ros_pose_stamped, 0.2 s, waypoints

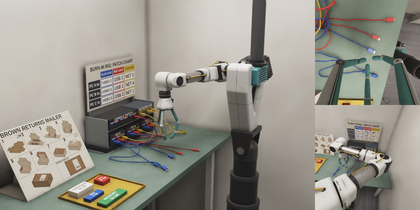R 456 -126 113, -6 3 -100, -92 39 7, 20, tips 0 -11 200, 21 12 199, -13 7 200. Base. Camera -510 1583 781, 50 -83 -25, -86 -51 0
pose: {position: {x: 0.4561, y: -0.1261, z: 0.1134}, orientation: {x: 0.553, y: -0.833, z: -0.030, w: 0.016}}
gripper: {position: 0.0203}
thumb: {thumb_x: 0.0000, thumb_y: -0.0109, thumb_z: 0.1997}
index: {index_x: 0.0209, index_y: 0.0119, index_z: 0.1994}
middle: {middle_x: -0.0127, middle_y: 0.0073, middle_z: 0.2000}
base: {forward: 0.0000, left: 0.0000, turn_left: 0.000}

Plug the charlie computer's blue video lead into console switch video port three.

pose: {position: {x: 0.4400, y: -0.1140, z: 0.0743}, orientation: {x: 0.643, y: -0.765, z: -0.028, w: 0.016}}
thumb: {thumb_x: 0.0000, thumb_y: -0.0110, thumb_z: 0.1997}
index: {index_x: 0.0210, index_y: 0.0119, index_z: 0.1994}
middle: {middle_x: -0.0121, middle_y: 0.0070, middle_z: 0.2006}
base: {forward: 0.0000, left: -0.0002, turn_left: 0.000}
